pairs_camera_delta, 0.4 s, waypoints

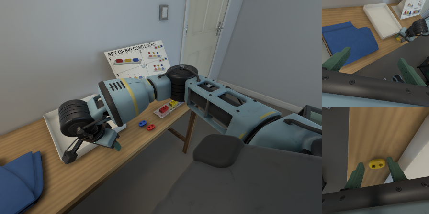R -193 151 463, 7 60 80, -96 -17 21, 53. L -449 166 12, 7 0 100, 98 -19 -7, 110. Base. Head -46 40. Camera 1225, 0 -76 -64

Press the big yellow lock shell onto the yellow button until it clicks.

R: position x=+4 y=+4 z=+24
